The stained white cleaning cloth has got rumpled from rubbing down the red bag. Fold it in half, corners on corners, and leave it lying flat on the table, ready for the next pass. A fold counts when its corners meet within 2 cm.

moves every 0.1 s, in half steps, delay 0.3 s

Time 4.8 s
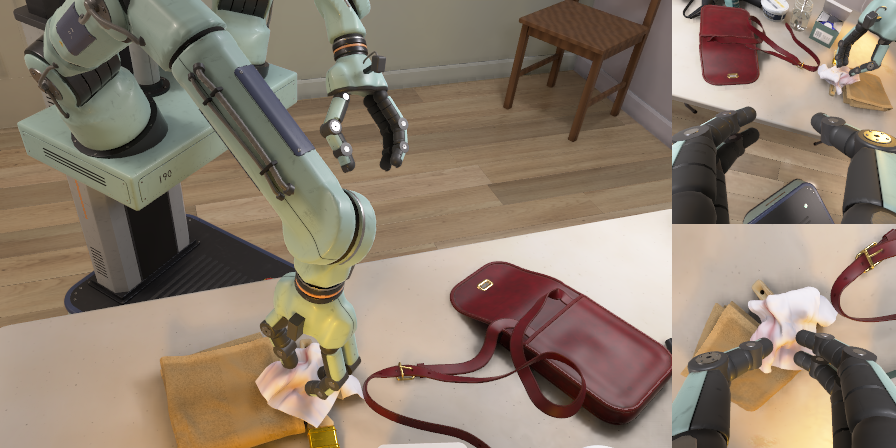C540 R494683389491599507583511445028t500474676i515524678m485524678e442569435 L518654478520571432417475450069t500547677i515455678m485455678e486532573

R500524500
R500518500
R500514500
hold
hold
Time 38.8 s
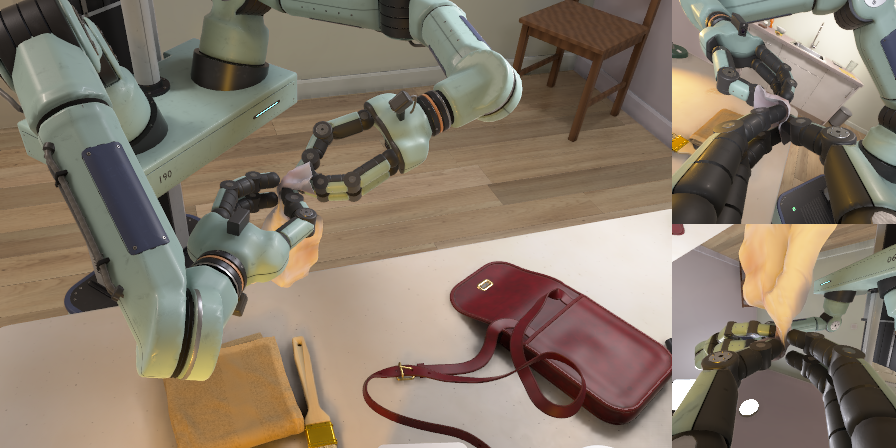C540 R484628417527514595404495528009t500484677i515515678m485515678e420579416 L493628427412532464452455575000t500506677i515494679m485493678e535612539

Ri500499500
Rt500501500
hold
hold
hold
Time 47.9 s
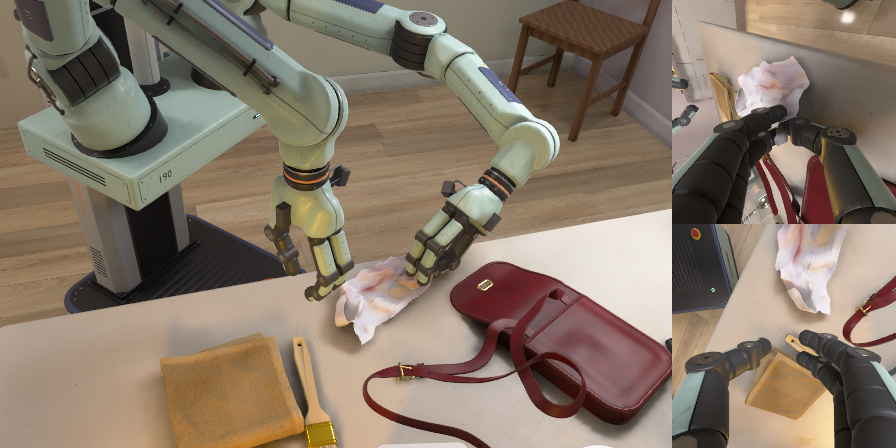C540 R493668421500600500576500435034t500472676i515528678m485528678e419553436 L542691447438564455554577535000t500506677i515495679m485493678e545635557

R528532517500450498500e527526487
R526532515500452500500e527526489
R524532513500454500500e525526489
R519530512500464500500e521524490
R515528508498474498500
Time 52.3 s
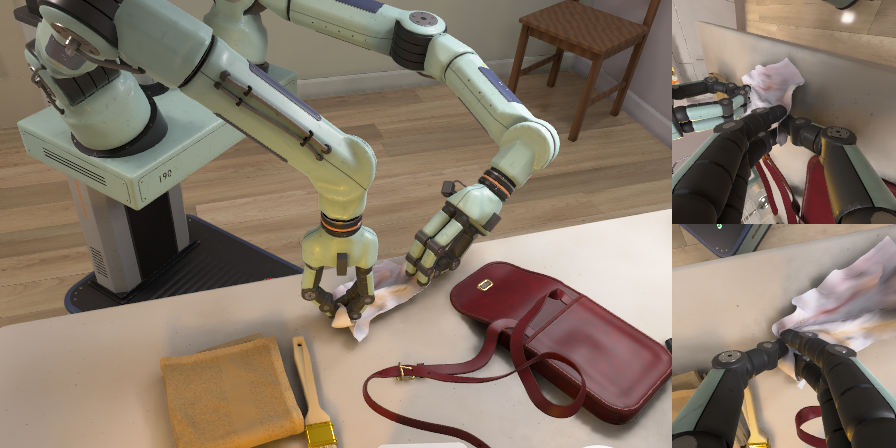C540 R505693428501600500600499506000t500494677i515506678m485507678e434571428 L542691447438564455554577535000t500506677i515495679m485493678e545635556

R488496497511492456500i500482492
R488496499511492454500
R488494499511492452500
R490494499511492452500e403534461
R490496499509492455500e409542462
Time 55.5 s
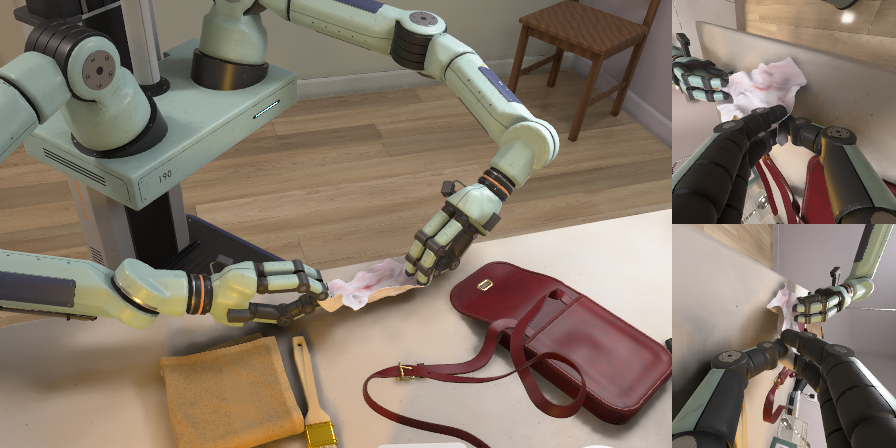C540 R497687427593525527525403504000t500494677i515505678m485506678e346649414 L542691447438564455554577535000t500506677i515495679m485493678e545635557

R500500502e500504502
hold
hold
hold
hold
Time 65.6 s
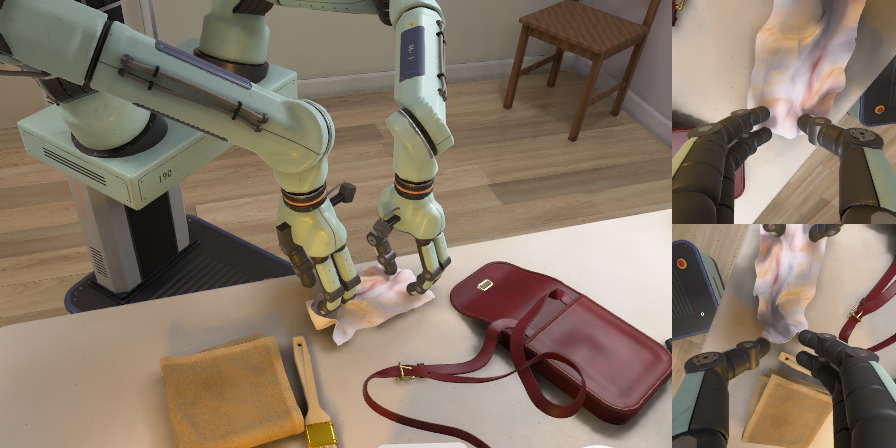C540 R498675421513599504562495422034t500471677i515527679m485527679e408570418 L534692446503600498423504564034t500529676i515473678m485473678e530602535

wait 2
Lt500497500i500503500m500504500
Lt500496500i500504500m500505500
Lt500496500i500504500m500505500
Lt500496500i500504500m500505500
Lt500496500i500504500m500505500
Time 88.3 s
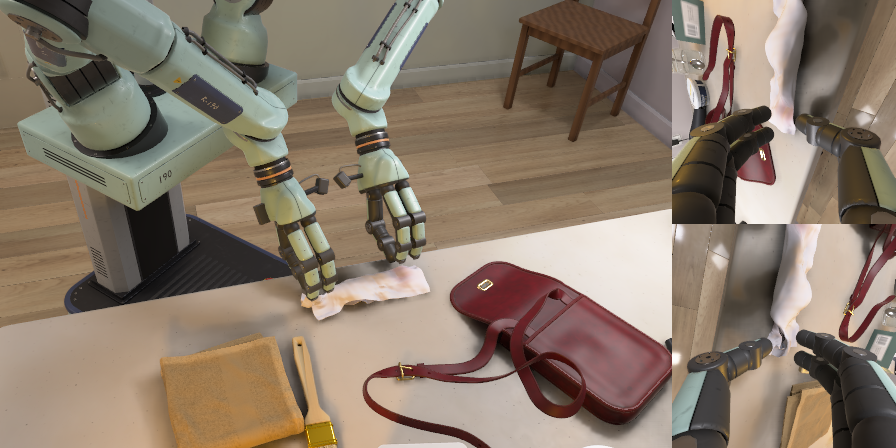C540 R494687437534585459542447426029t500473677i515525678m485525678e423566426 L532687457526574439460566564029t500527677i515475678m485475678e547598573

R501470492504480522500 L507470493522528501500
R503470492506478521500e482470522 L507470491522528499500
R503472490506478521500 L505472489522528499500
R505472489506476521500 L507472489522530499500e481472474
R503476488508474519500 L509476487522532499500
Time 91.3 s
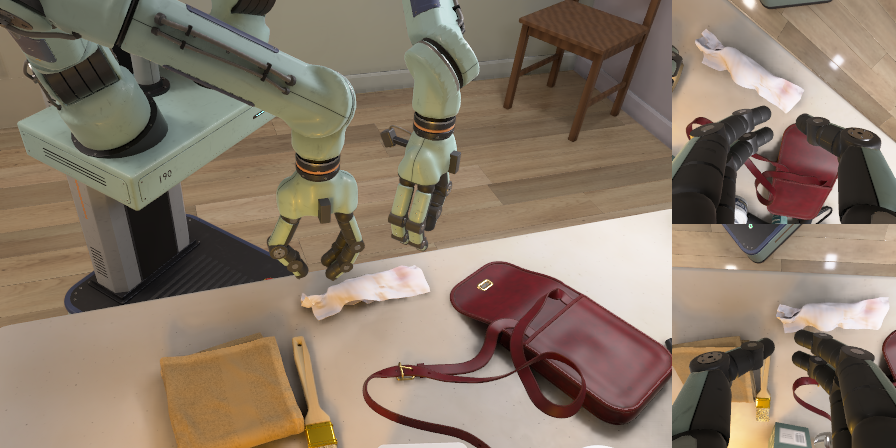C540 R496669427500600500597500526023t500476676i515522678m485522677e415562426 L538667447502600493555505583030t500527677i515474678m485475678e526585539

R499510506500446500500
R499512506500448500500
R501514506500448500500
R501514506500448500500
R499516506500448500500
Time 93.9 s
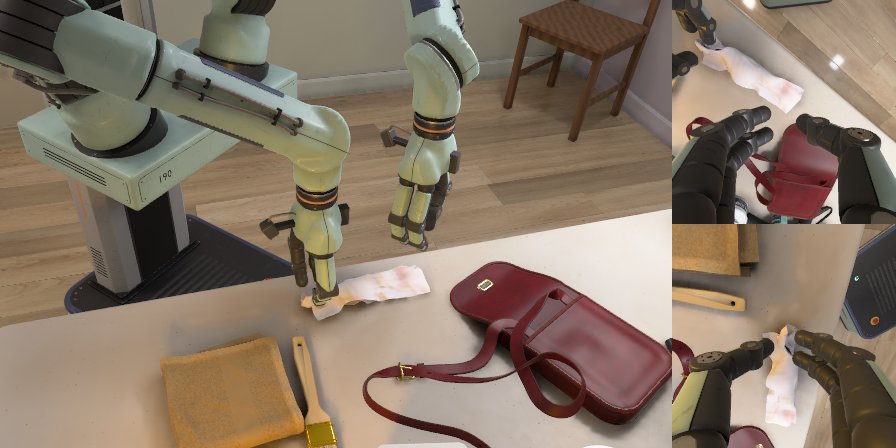C540 R496686432500600500468500595024t500476676i515523678m485522678e419574418 L538666447502600493555505583030t500527677i515474678m485475678e526585539

R500518498500502498500
R500512498
R500506500
hold
hold
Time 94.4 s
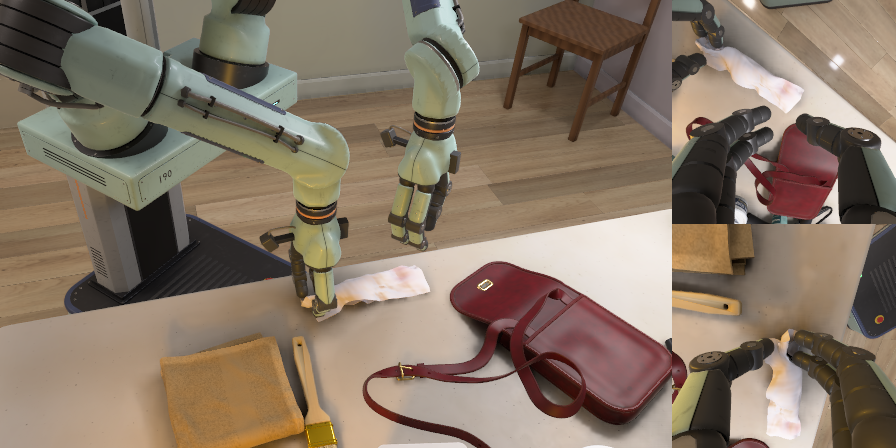C540 R496691432500600500470500595024t500476676i515523678m485522678e420578417 L538666447502600493555505583030t500527677i515474678m485475678e526585539

R498500500
hold
Rt500502500i500497500m500498500
Rt500504500i500496500m500496500
hold
Rt500504500i500496500m500496500
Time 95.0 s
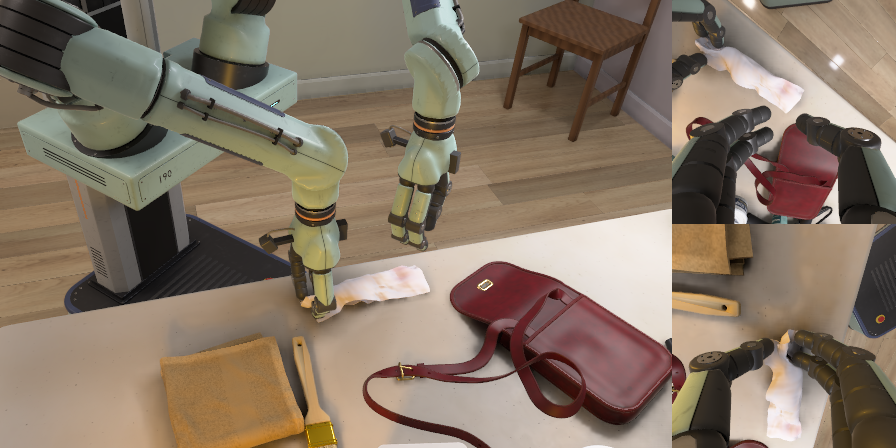C540 R496692432501600500470500595024t500476676i515523678m485522678e420578417 L538666447502600493555505583030t500527677i515474678m485475678e526585539

Rt500504500i500496500m500496500
Ri500496500m500496500
Rt500504500i500496500m500496500
Rt500504500i500496500m500496500
Ri500496500m500496500
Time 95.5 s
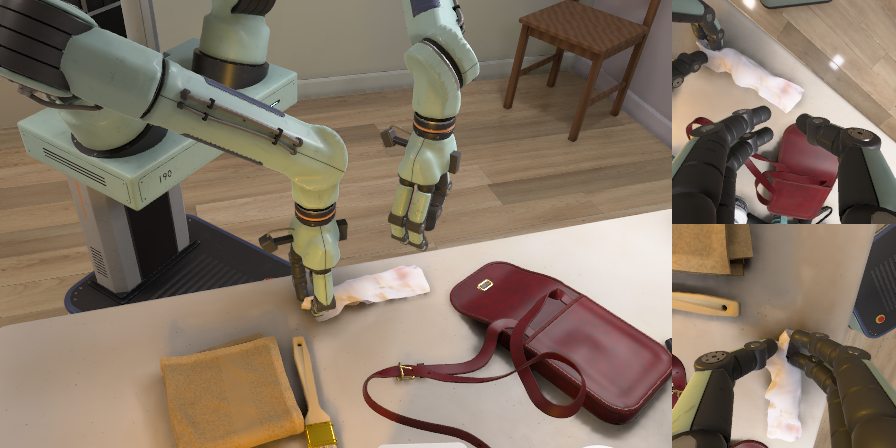C540 R496692432501600500470500595014t500481676i515517678m485518678e420578417 L538666447502600493555505583030t500527677i515474678m485475678e526585539

Rt500504500i500496500m500496500
Rt500504500i500496500m500496500
Ri500496500m500496500
Rt500504500i500496500m500496500
Rt500504500i500495500m500496500
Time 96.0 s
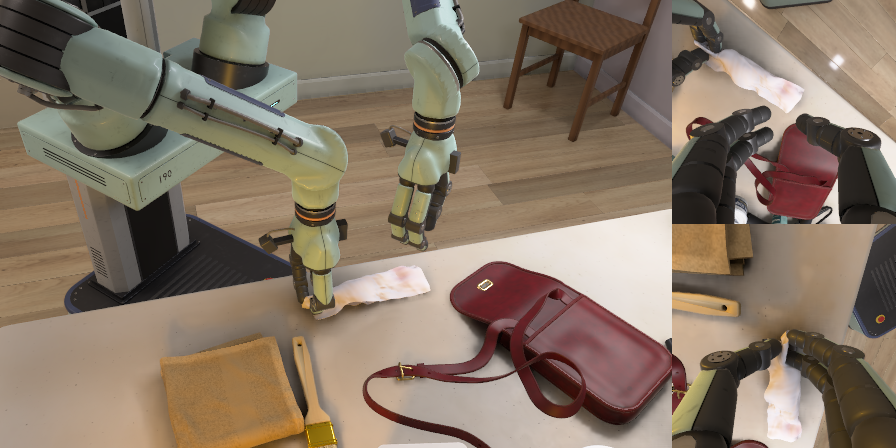C540 R496692432501600500470500595004t500486676i515512678m485512678e420578417 L538666447502600493555505583030t500527677i515474678m485475678e526585539

Ri500495500m500496500
Rt500504500i500495500m500495500
Rt500505500m500495500
Rt500505498i500496498m500496498
Rt500514494i500488495m500489495
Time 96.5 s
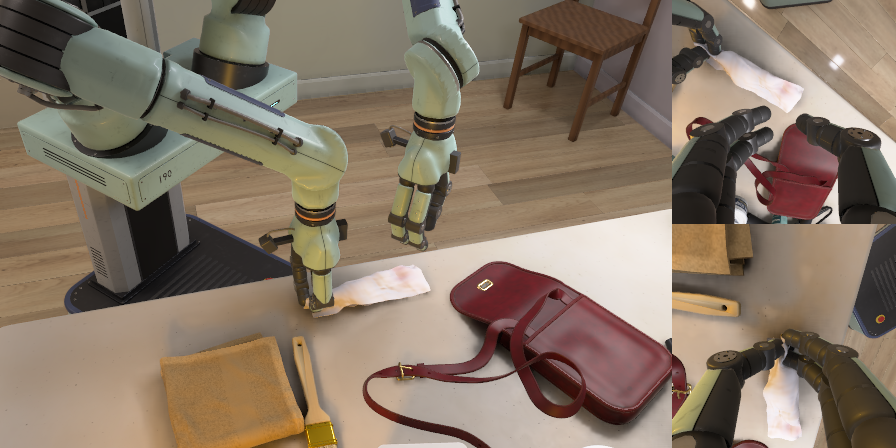C540 R496692432501600500470500595000t500491677i515507678m485508678e420578417 L538666447502600493555505583030t500527677i515474678m485475678e526585539

Rt500521489i500482492m500483492
Rt500523488i500480491m500481491
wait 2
R500494500494500499500
R502490502488500497500
R502482502479500494500
R502478502473500491500e509466525
R502478502467500490500e513464529
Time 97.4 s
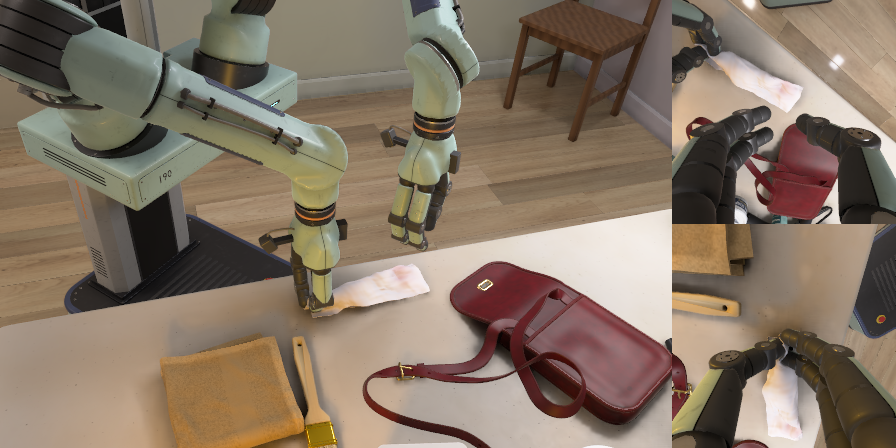C540 R496692432501600499470502595000t500491677i515505679m485506679e420577417 L538667447502600493555504583030t500527677i515474678m485475678e526585539

R502480502463500490500
R502484502458500489500
R502486502456500489500
R502488502454502487500t500523488
R504490502452502485500
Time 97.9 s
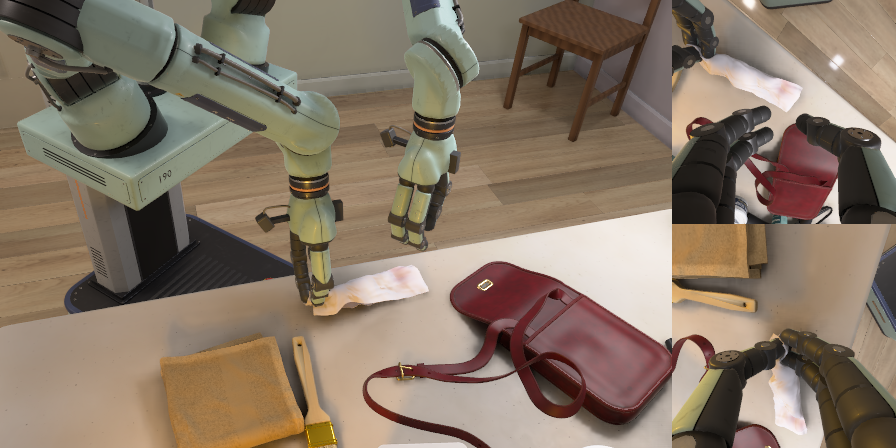C540 R496688431507597477471524593000t500492677i515505679m485506679e423569424 L538666447502600493555504583030t500527677i515474678m485475678e526585539

R506490501452500487500
R504492502456500489500e577516543
R504494502465500490500
R502496502473500491500
R500496500483500496500
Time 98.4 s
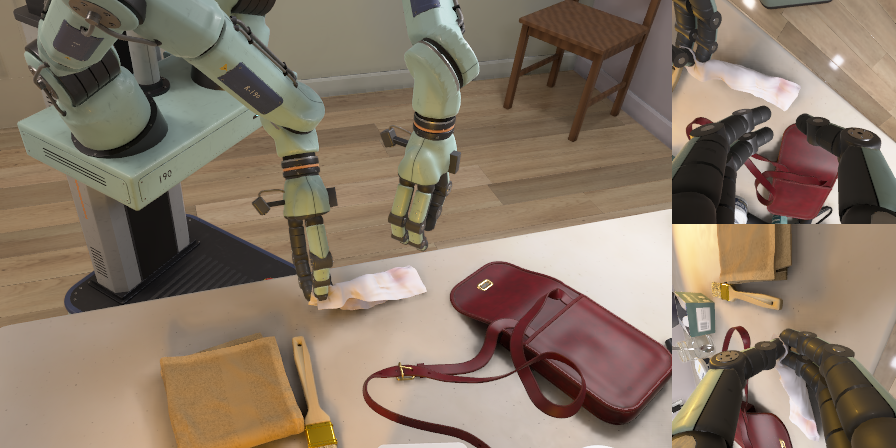C540 R498684430519576438477564573000t500492677i515505679m485506679e438565435 L538666447502600493555504583030t500527677i515474678m485475678e526585539

hold
hold
hold
hold
R500504500508500503500
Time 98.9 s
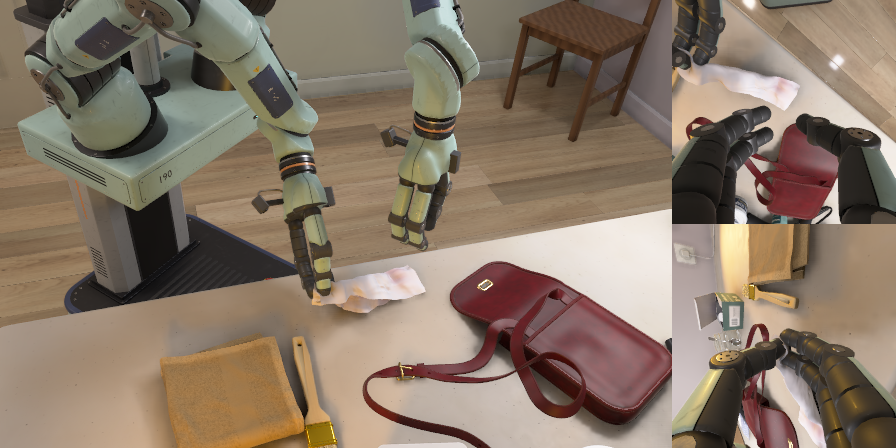C540 R499682430523561424481579558000t500492677i515505679m485506679e449568442 L538666447502600493555505583030t500527677i515474678m485475678e526585539

R498506498519500506500
R496510496531502509500
R494514497540500512500
R495516494544500513500
R495516494546500513500e428504452
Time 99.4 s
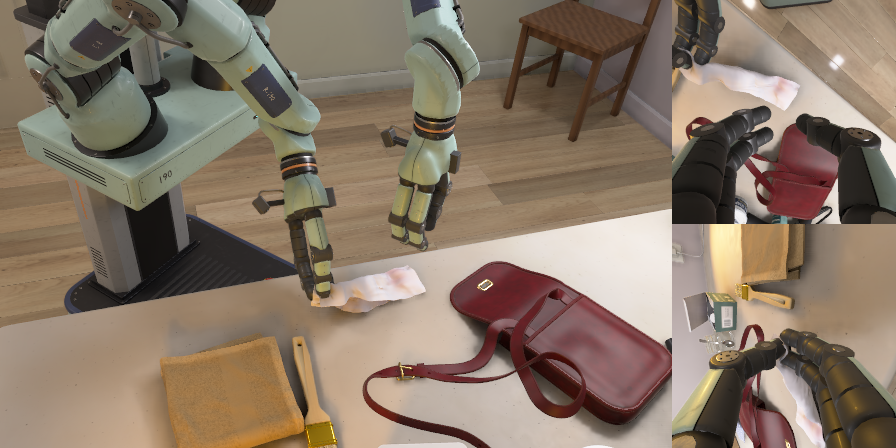C540 R498683430521566428480575563000t500492677i515505679m485506679e446567440 L538667447502600493555505583030t500527677i515474678m485475678e526585539

R495516494544500513500e436512453
R495516494542500511500e447516460
R496518496537498510500
R496518498533498508500
R496514498525500505500
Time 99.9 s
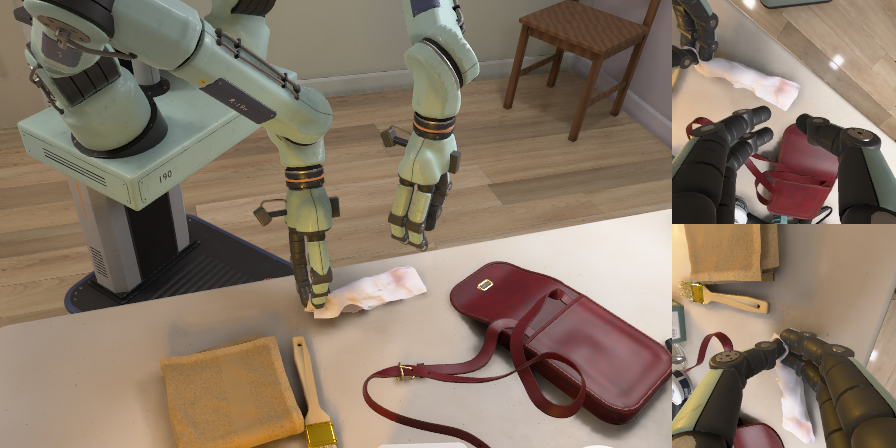C540 R497688430511591460473541587000t500492677i515505679m485506679e429567428 L538666447502600493555505583030t500527677i515474678m485475678e526585539

R498510498519500504500
R498506498510500503500
R500502500
hold
hold
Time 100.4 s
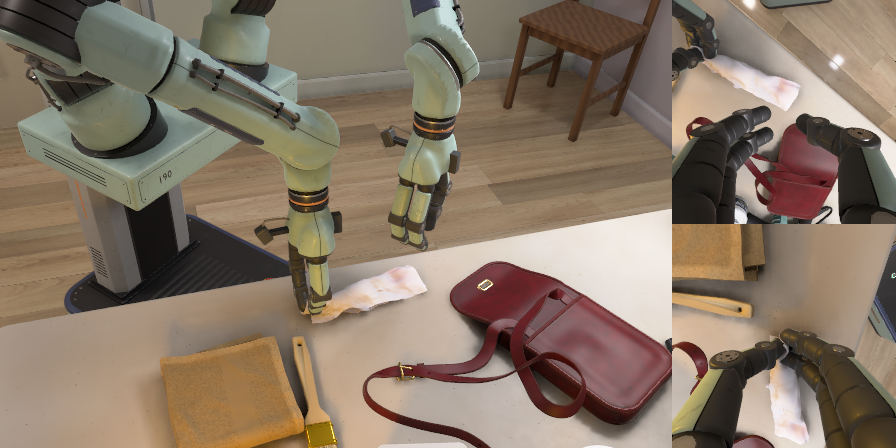C540 R496692430505598483470518594000t500492677i515505679m485506679e422572421 L538666447502600493555505583030t500527677i515474678m485475678e526585539

hold
Rt500520489i500484492m500484492
Rt500508495i500495496m500495496
Rt500494499i500508499m500507499
Rt500489500i500513500m500511500
Rt500488500i500514500m500512500
Ri500509500
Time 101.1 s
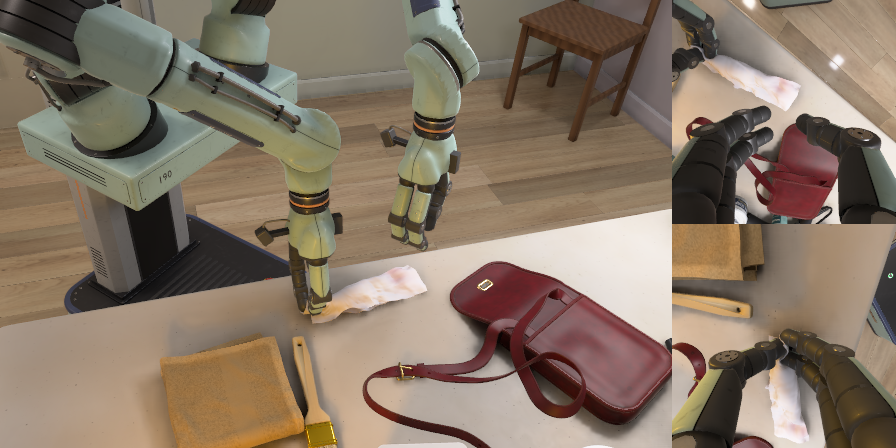C540 R496692430505598483471518594000t500492677i515505678m485507678e422572421 L538666447502600493555505583030t500527677i515474678m485475678e526585539

Rt500498500i500503500m500503500
hold
Ri500499500
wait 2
R500492500504504500500t500496500i500504500m500504500
R498484502506506501500t500493500i500507500m500507500
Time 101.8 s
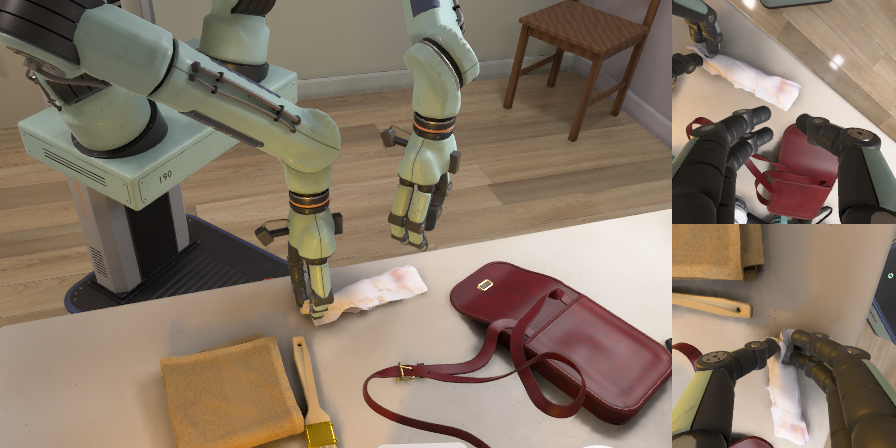C540 R496692430505598483471518594015t500481676i515518678m485518678e422572421 L538666447502600493555505583030t500527677i515474678m485475678e526585539

R498476500508510501500m500506500
R500472502510516501500
R502472500510526501500
R504474500510534501500
R506480497508540499500
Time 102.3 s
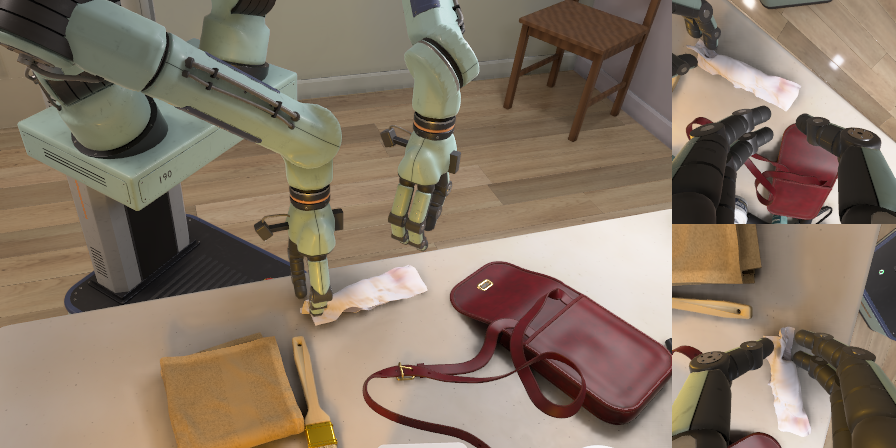C540 R495689430504599487474514596025t500475677i515523678m485523678e421571421 L538666447502600493555505583030t500527677i515474678m485475678e526585539

R508484497508546499500e500504496
R508486497506550499500e502504496
R508486497506552499500e502502498
R509486495506554499500
R509488495506554499500
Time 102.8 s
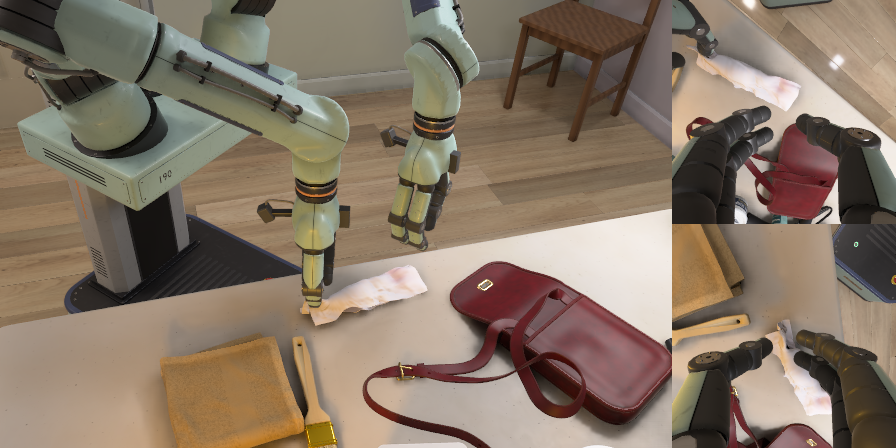C540 R497683430501600495510505599028t500474677i515525678m485524678e419570421 L538666447502600493555505583030t500527677i515474678m485475678e526585539

R507492495504552500500
R507494495504552500500
R509496495502552500500
R509500495502554500500e506504499
R509502495500552500500e506506499
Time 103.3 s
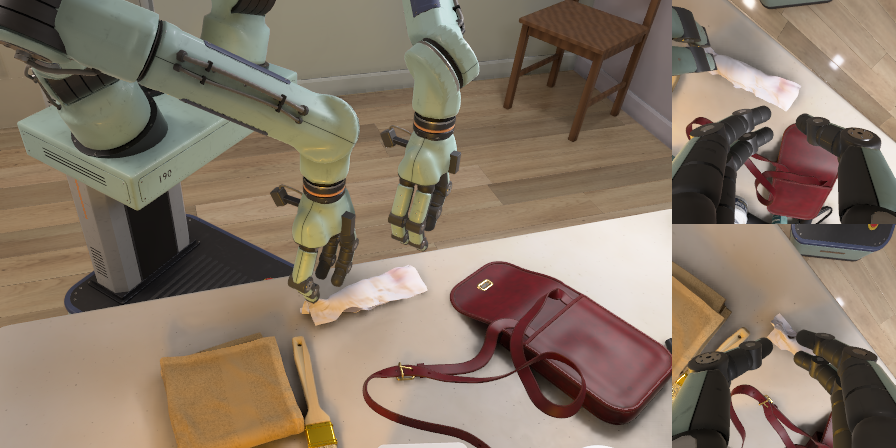C540 R499680429500600499552501586028t500474677i515525678m485524678e420570421 L538667447502600493555504583030t500527677i515474678m485475678e526585539

R509502493500552500500
R509502493500550500500
R509502495500548500500
R507502495500540498500
R504502498500528498500
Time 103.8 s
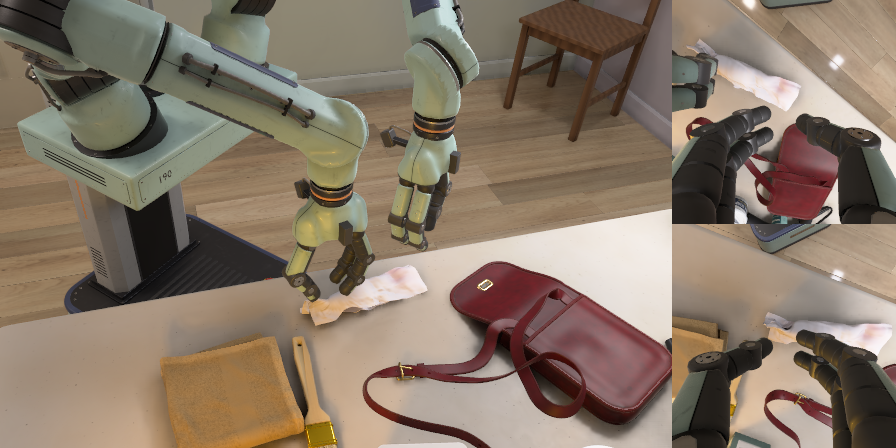C540 R501680427500600500585500552028t500474677i515525678m485524678e422571422 L538667447502600493555504583030t500527677i515474678m485475678e526585539

R502500498500514500500
hold
R500500500
R498500502500500500500
hold
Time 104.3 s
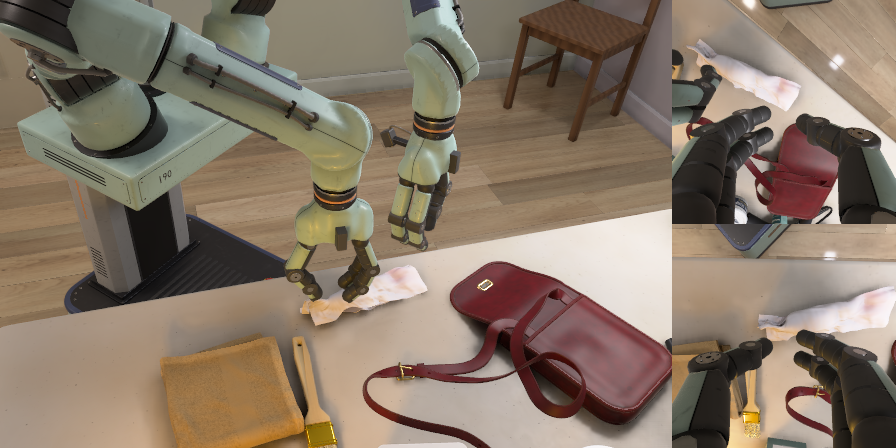C540 R503680426500600500597500523028t500474677i515525678m485524678e423571422 L538666447502600493555505583030t500527677i515474678m485475678e526585539

R500500500
R502504498
R502508498
R502514498500498498500
R502522496500496496500
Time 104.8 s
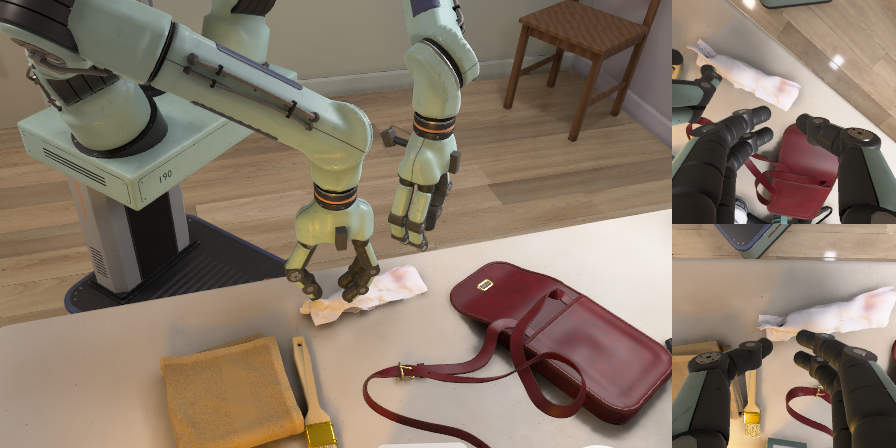C540 R503680426500600500597500523028t500474677i515525678m485524678e423571423 L538666447502600493555505583030t500527677i515474678m485475678e526585539

R502526496502496496500
R502528496e498522486
R504526496500498498500
R502526498500498498500
R500522500
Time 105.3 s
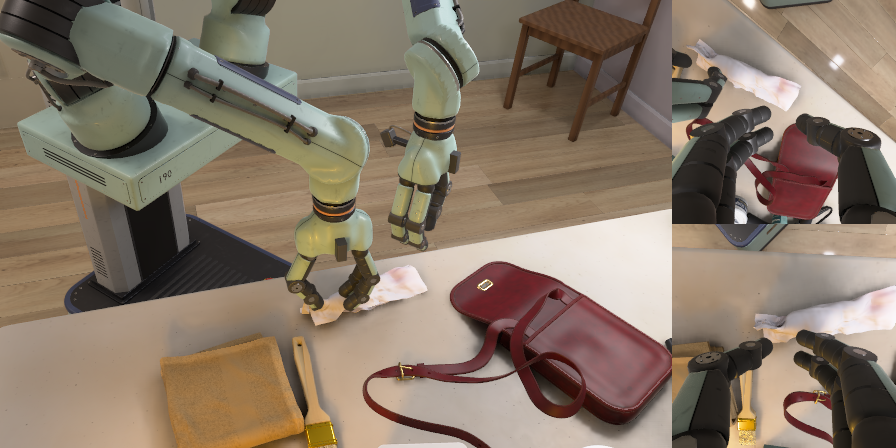C540 R503685425502600501597498525028t500474677i515525678m485524678e424573421 L538667447502600493555505583030t500527677i515474678m485475678e526585539

R500520500
R500518500
R500514502
R500508502
R500504500
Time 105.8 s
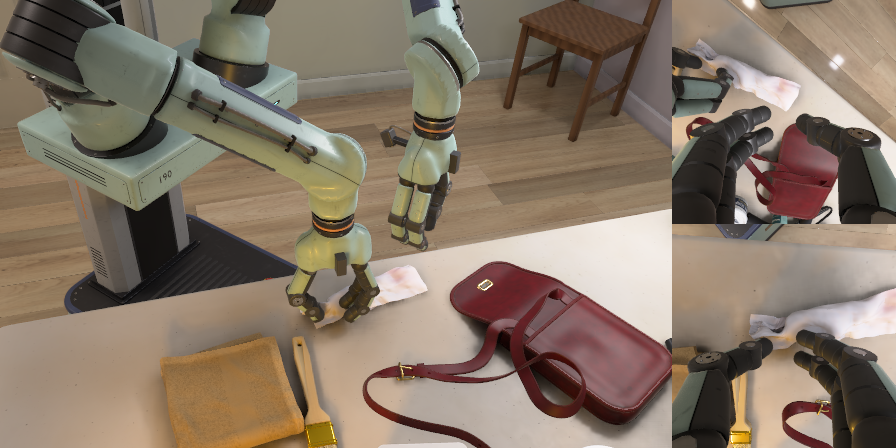C540 R504691425503600501596497526028t500474677i515525678m485524678e424577419 L538666447502600493555505583030t500527677i515474678m485475678e526585539

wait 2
Rt500503500i500497500m500497500
Rt500504500i500495500m500495500
Rt500504500
Rt500504500i500495500m500495500
Rt500504500i500495500m500495500
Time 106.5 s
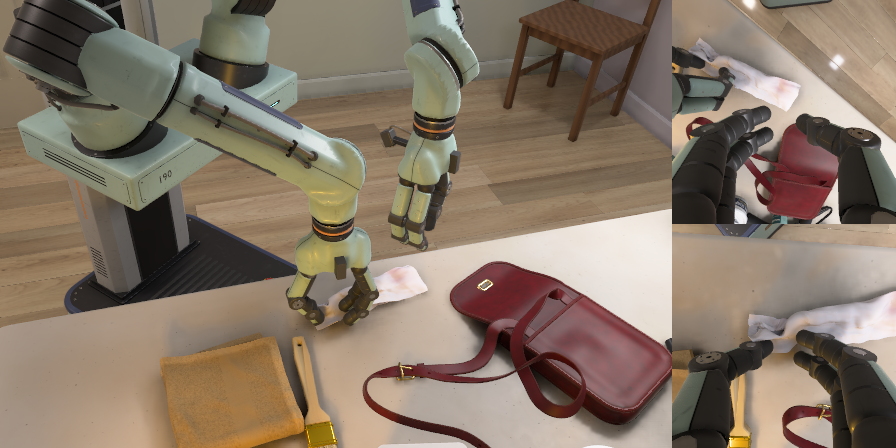C540 R504693425503600501596497526026t500475676i515524678m485523678e425578419 L538666447502600493555505583030t500527677i515474678m485475678e526585539

Rt500504500i500495500m500495500
Rt500504500i500495500m500495500
Rt500504501i500495500m500495500
Rt500504501i500495500m500495500
Rt500504500i500495500m500495500
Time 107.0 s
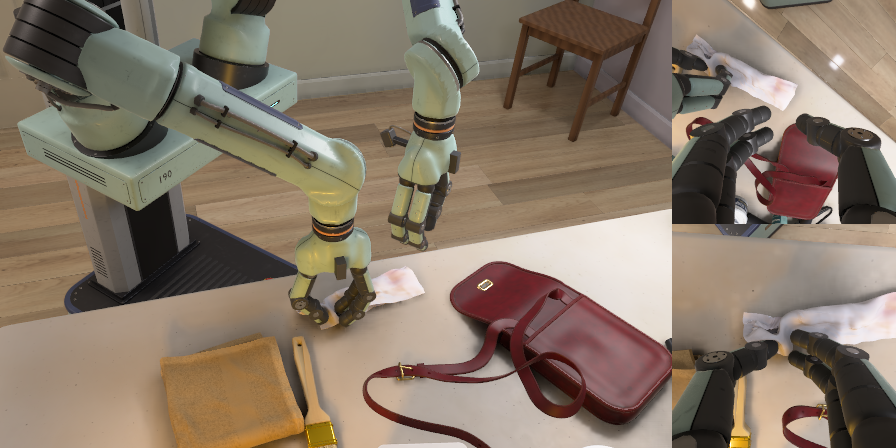C540 R504693425503600501596497526013t500481676i515517678m485517678e425578419 L538666447502600493555505583030t500527677i515474678m485475678e526585539

Rt500505500i500495500m500495500
Rt500505500i500495500m500495500
Rt500504500i500495500m500495500
Rt500504500i500495500m500495500
Rt500505500i500495500m500495500
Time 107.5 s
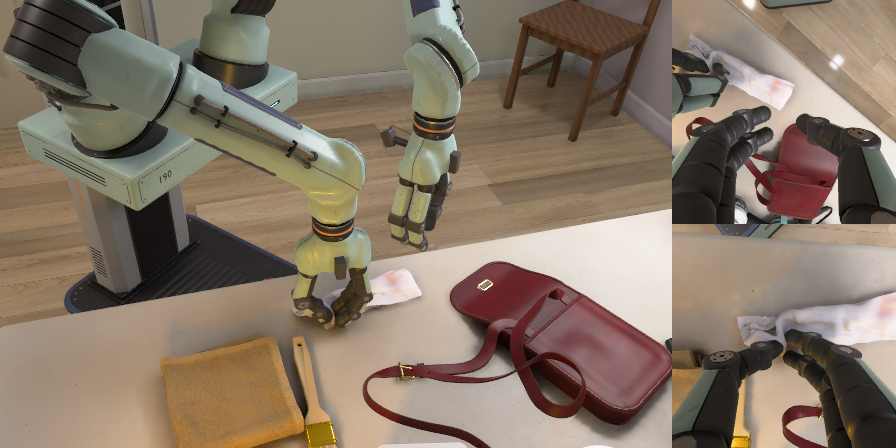C540 R504693425503600501596497526000t500488676i515510678m485509678e425578419 L538666447502600493555505583030t500527677i515474678m485475678e526585539

Rt500503500
Rt500509496i500492497m500492497
Rt500518491i500485493m500485493
Rt500524487i500480490m500480490
hold
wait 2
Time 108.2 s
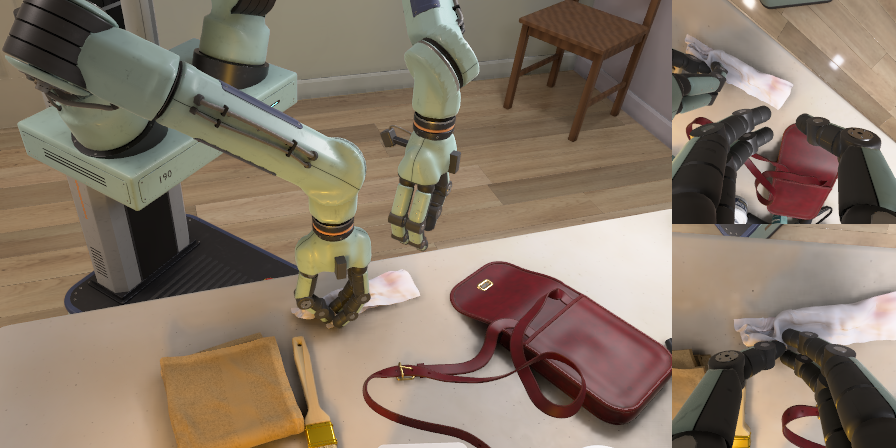C540 R504693425503600501596497526000t500491677i515507679m485506679e425578419 L538666447502600493555505583030t500527677i515474678m485475678e526585539

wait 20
R500496502498500500500
R500490502494500501500
R500484502490500499500
R500478504488500499500
R501474506484500498500
R501472508480500498500
R499472512475500495500
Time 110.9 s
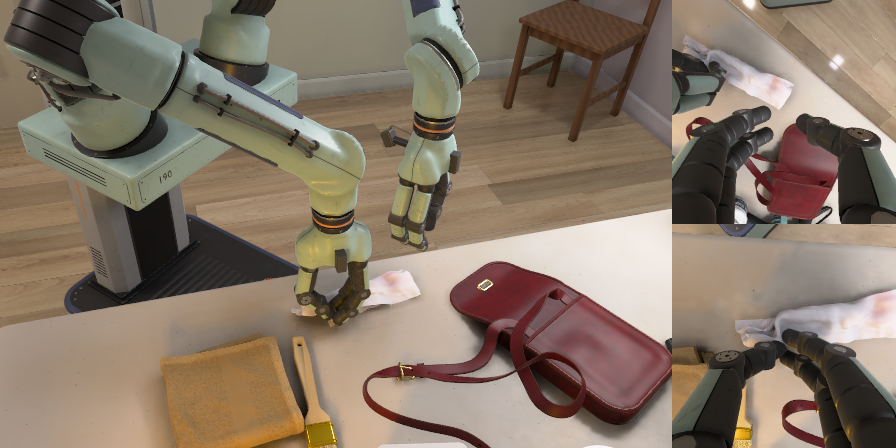C540 R504691425503600497596497526000t500491677i515506679m485505679e425576420 L538667447502600493555504583030t500527677i515474678m485475678e526585539

R500472514471500493500
R499472512469500491500e514464535
R501474512469500491500
R501480510475500493500
R501486508481500496500
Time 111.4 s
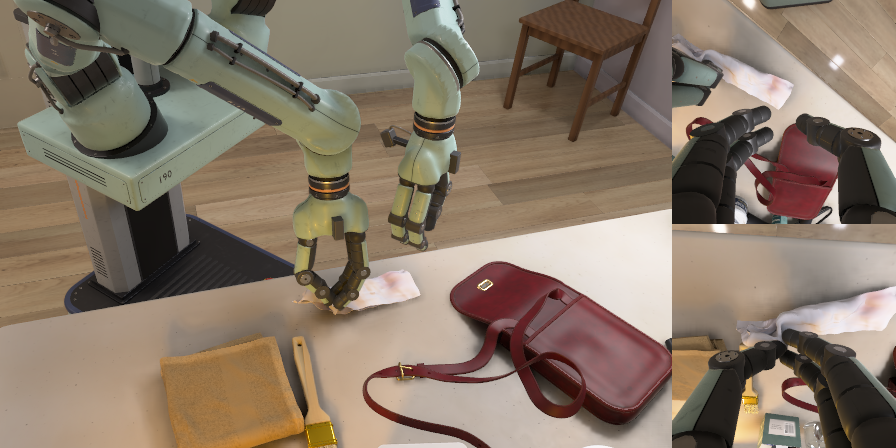C540 R504684427508597475596499527000t500491677i515506679m485505679e427566428 L538666447502600493555504583030t500527677i515474678m485475678e526585539

R500492504
hold
R500498500
hold
hold
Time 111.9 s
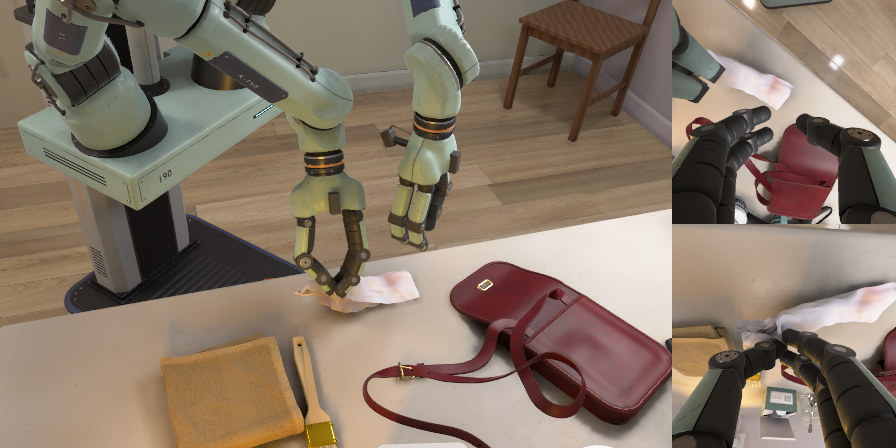C540 R504680429512591460596499527000t500491677i515506679m485504679e430561434 L538667447502600493555504583030t500527677i515474678m485475678e526585539

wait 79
R500500500498500498500
R498502502491502495500
R498504504483502492500
R497504508473504489500
R497506510464506486500
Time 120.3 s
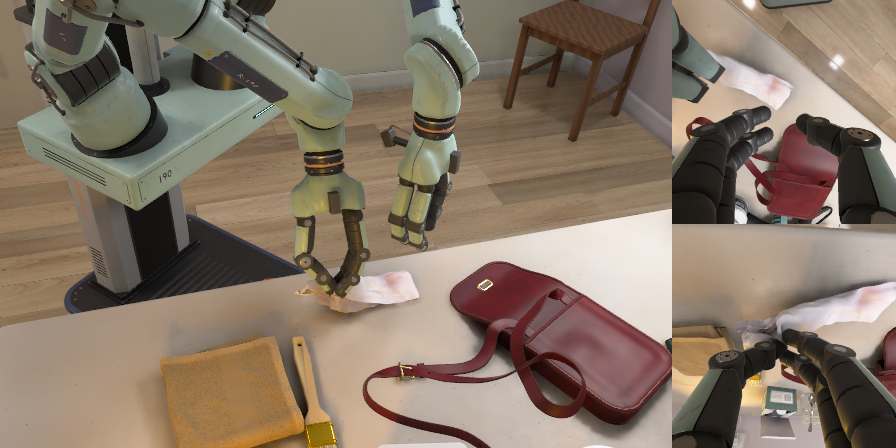C540 R504679429513590459596499527000t500491677i515506679m485504679e430560434 L538667447502600493555504583030t500527677i515474678m485475678e526585539

R497506512458506483500
R497508512456506481500
R497508512454506481500
R497510512454506481500
R497510510453506479500
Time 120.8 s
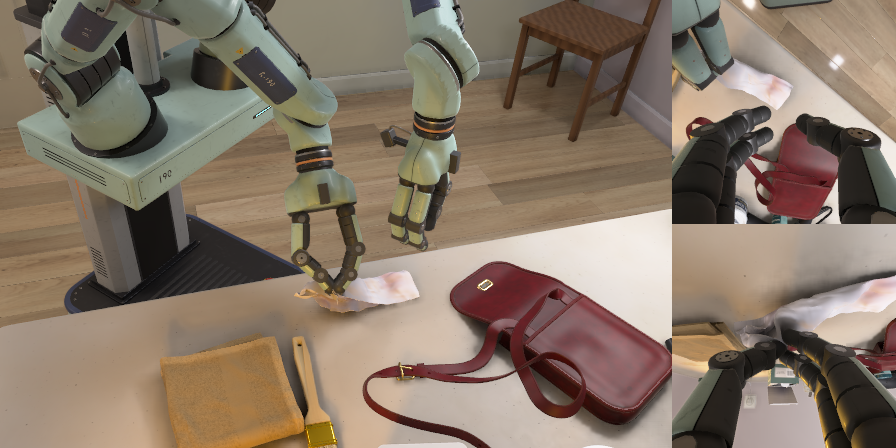C540 R504680430520573435597494524000t500491677i515506679m485504679e441561441 L538666447502600493555504583030t500527677i515474678m485475678e526585539

R495512511453506477500
R495514513453504477500
R497514512453502479500
R497512510455502479500e585584629
R497512508460502480500e570584635
